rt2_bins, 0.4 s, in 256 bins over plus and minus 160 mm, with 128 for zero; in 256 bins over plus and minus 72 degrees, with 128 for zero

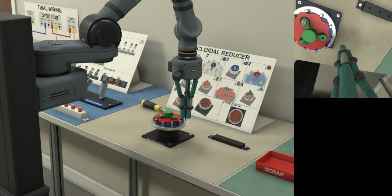R 473 -198 117, 1 -1 -100, 87 -49 1, 8. Base. Camera -650 -1079 655, 69 65 -32, 69 -72 1

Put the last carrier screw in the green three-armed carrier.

0 137 169 128 128 128 128 255 128 128 128
